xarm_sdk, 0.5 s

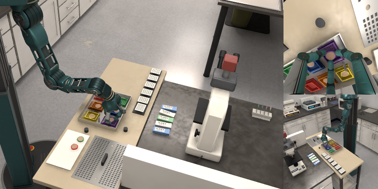R 431 -236 928, 0 -1 -100, -100 -1 0, 31, tips 0 -24 153, 20 12 153, -21 12 152. Base. Camera 240 -1376 2136, 22 72 -66, 97 -22 8
arm.set_servo_cartesian([430.9, -236.1, 927.6, 179.9, -0.3, -89.4])
arm.set_gripper_position(176)
arm.move_thumb(0.0, -23.9, 152.6)
arm.move_index(20.2, 11.7, 152.7)
arm.move_middle(-20.5, 11.8, 152.5)
base.move(0.0, 0.0, 0.0)

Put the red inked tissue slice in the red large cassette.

arm.set_servo_cartesian([430.9, -236.2, 930.1, 179.9, -0.4, -89.4])
arm.set_gripper_position(210)
arm.move_thumb(0.0, -26.9, 152.6)
arm.move_index(22.7, 13.0, 152.7)
arm.move_middle(-23.0, 13.1, 152.5)
